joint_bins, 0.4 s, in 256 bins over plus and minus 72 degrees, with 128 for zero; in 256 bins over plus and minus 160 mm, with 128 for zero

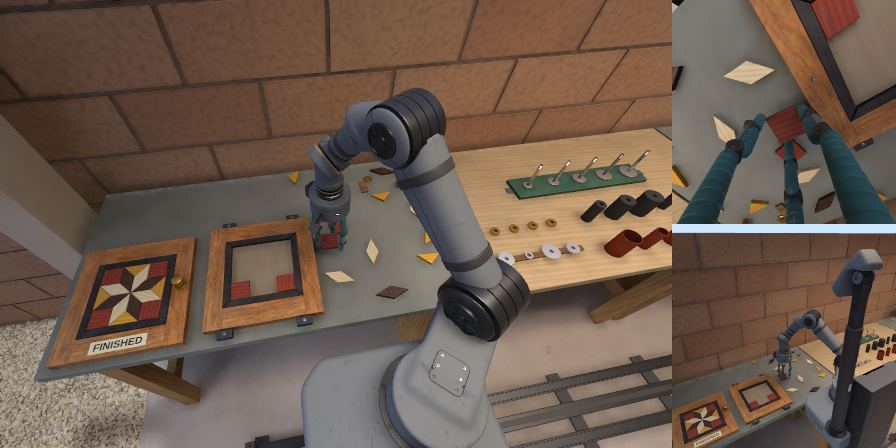R joints 43 -73 40 102 -11 44 8, 507 84 60, 0 0 -100, -17 98 0, 58. Torso joints 783. Base. Head -10 52. Camera 13 154 770, 61 -11 -79, -17 -99 0

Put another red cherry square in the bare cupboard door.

107 135 137 106 125 143 131 103 127 128 128 128 128 128
